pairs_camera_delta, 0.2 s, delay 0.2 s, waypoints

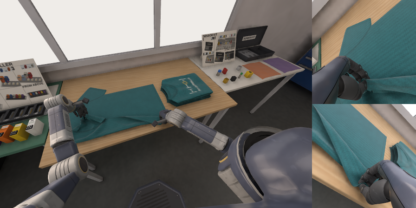R 48 121 737, 0 65 76, -32 -72 62, 0, tips 17 49 120, 22 59 126, 4 53 123, -12 51 121, -28 54 109. L -458 77 736, 4 75 66, 32 62 -72, 0, tips 15 -49 120, 23 -57 126, 5 -56 125, -12 -50 122, -27 -52 109. Base. Camera 1454, 0 -65 -76

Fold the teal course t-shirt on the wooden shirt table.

R: position x=+4 y=-23 z=-18 rotation rx=-0.5 ry=+0.2 rz=-0.2 thumb thumb_x=+3 thumb_y=+23 thumb_z=-14 index index_x=-3 index_y=-23 index_z=-10 middle middle_x=+0 middle_y=-7 middle_z=-3 ring ring_x=+0 ring_y=+0 ring_z=+0 little little_x=+0 little_y=-1 little_z=+0 | L: position x=+0 y=+0 z=+0 rotation rx=+0.3 ry=-0.1 rz=+0.0 thumb thumb_x=+5 thumb_y=-25 thumb_z=-15 index index_x=-3 index_y=+22 index_z=-10 middle middle_x=+0 middle_y=+11 middle_z=-5 ring ring_x=+0 ring_y=-1 ring_z=+0 little little_x=+0 little_y=-1 little_z=+0 | base forward=+0 left=+0 turn_left=+0.0
